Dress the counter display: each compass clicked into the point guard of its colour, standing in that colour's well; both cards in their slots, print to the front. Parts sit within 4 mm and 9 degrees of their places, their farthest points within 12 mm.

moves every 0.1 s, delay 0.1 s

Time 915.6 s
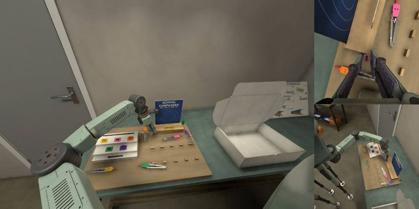C531 R494627378530595512537500407017e422586300

hold
R499501503500499500500
hold
R499501503501499500496
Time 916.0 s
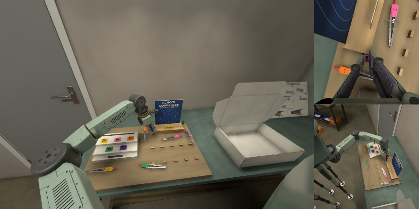C531 R494626378530595511537499407012e422586300

hold
hold
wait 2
R499496503
R498489502
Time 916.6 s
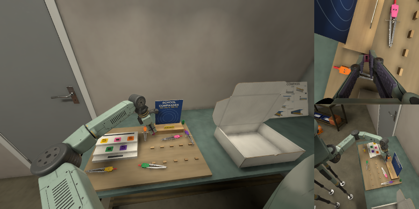C531 R494626378530595512537500407012e422587300

R496481499500501500500
R490474495500503500500
R477470490500505500500
R465471485499506500500
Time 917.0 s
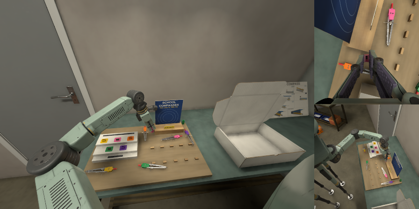C531 R492619377530595512536500407012e422583299

R457475482499506500500
R452480480500506500500
R449485479500506501500
R449489478499506501500
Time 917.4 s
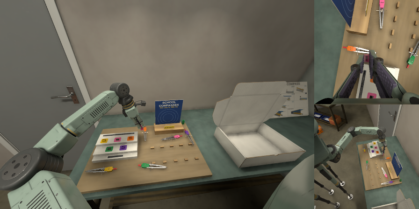C531 R474607370531595509527501404012e415579288

R450495478499507500500
R450501479499507500500e487496469
R457510482499507500500e490498475
R469516487500506500500e493505482
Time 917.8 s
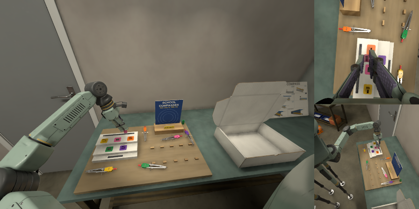C531 R452605360532595506518500402012e408579275

R482519493500504501500
R493514497
R499507499
R500503500500500500500
